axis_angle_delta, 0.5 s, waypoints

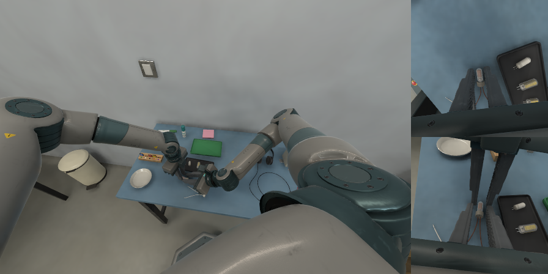R 444 -118 31, 62 43 -65, 57 -82 0, 26. L 474 -100 27, -6 -5 -100, 58 -82 0, 20. Camera 124 -42 696, 58 -33 -74, -50 -87 0

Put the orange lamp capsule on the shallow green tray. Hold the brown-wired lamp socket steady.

right position: 0.1 0.1 -1.0
left position: -0.1 0.0 -1.2; rotation: 0.18 0.29 -0.94 0.5
